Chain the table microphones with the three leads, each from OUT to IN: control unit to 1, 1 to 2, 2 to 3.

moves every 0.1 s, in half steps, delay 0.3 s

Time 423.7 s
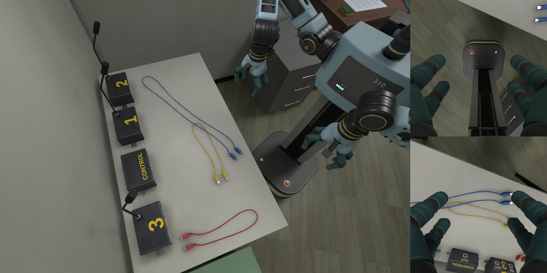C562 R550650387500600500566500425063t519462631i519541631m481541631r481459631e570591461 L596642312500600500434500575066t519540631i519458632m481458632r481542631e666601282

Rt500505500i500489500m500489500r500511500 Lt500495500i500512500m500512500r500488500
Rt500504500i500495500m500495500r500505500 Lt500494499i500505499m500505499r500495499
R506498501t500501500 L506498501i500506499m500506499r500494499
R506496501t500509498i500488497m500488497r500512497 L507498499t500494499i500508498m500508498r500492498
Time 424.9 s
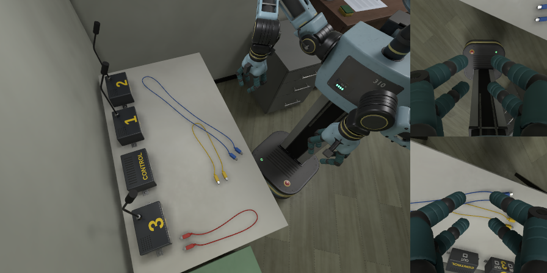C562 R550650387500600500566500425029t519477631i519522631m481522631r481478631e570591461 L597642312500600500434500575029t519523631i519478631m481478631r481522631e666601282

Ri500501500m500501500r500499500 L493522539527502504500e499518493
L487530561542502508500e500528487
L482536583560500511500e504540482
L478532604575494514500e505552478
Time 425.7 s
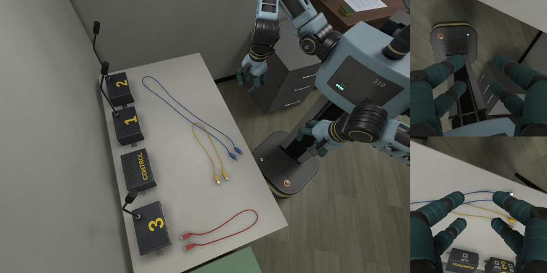C562 R550650387500600500566500425031t519476631i519523631m481523631r481477631e570591461 L592649331493591541434465567031t519524631i519477631m481477631r481523631e666609278

L438428590624432499500e522578480
L431416558627420486500e525576483
L425418518626408472500e530570484
L423436480624402457500e533566487
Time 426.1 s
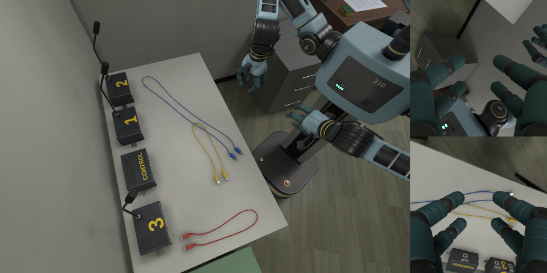C562 R550650387500600500566500425031t519476631i519524631m481524631r481476631e570591461 L584642351473551582427434516031t519524631i519477631m481477631r481523631e669620275

L423468441620398443500
L428508406616394434500
L439554375604392425500e529556495
L455600350589388419500e522548498
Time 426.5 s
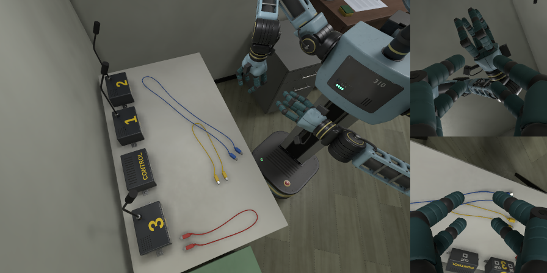C562 R550650387500600500566500425031t519476631i519524631m481524631r481476631e570591461 L570630352434504575429465440031t519524631i519477631m481477631r481523631e673629273

L479644335570388411500e514542502
L508676333548392403500e510538503
L542690341532402395500e505532503
L577690362519418388500e495524507
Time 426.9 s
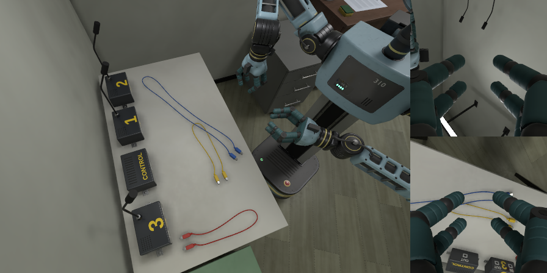C562 R550650387500600500566500425031t519476631i519524631m481524631r481476631e570591461 L560642329404510527477529407031t519524631i519477631m481477631r481523631e677637272

L605678391512436386500e492520506
L624652425509454386500e489518506
L631622452509472393500e485512507
L628590475513484403500e485510507
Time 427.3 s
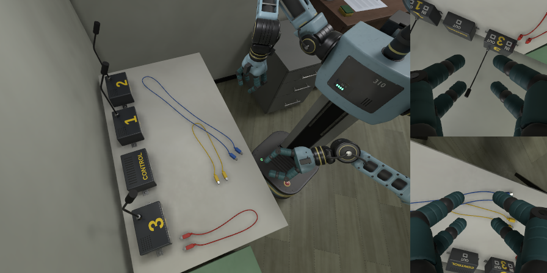C562 R550650387500600500566500425031t519476631i519524631m481524631r481476631e570591461 L571676302427567486547534419031t519524631i519477631m481477631r481523631e678642273

L615562490514492418500e485508507
L597538500513498433500e491508505
L574524503511500450500e491506505
L549512504507502467500e492504503
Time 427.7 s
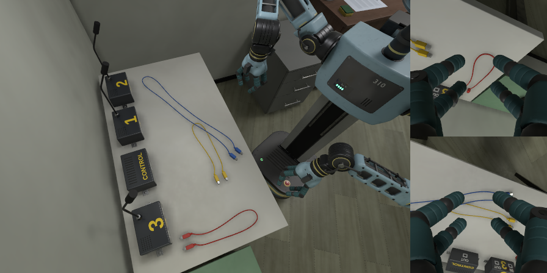C562 R550650387500600500566500425031t519476631i519524631m481524631r481476631e570591461 L590691298466593485565512425031t519524631i519477631m481477631r481523631e677644273

hold
hold
hold
hold
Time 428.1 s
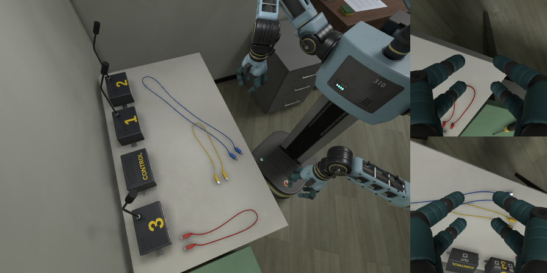C562 R551650387500600500566500425031t519476631i519524631m481524631r481476631e570591461 L599694298488599490566501425031t519524631i519477631m481477631r481523631e677645274

hold
R504500499499500498500
R512502493493496495500
R522506480482490487500e500510510
R539506462464482477500e504516518
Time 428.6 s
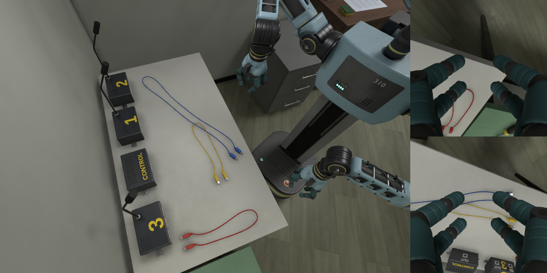C562 R551650387500600500566500425031t519476631i519524631m481524631r481476631e570591461 L600694298489599490566500425031t519524631i519477631m481477631r481523631e676645274

R551500442444476468500e506524526
R560488422423472461500e505534535
R561466400402474460500e502546542
R552438385385482464500e501556543
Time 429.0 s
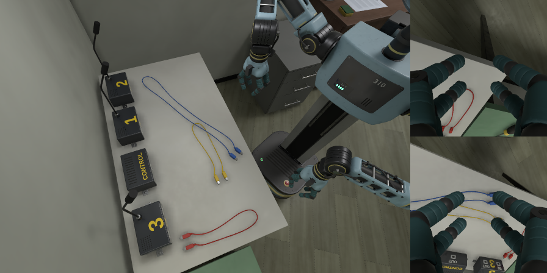C562 R556651381511598485571481432031t519476631i519524631m481524631r481476631e570593463 L600694298489599490566500425031t519524631i519477631m481477631r481523631e676645274

R529408380370496471500e499570544
R495384384363516479500e496582544
R449376400366542486500e493592536
R405394425382568489500e490600529
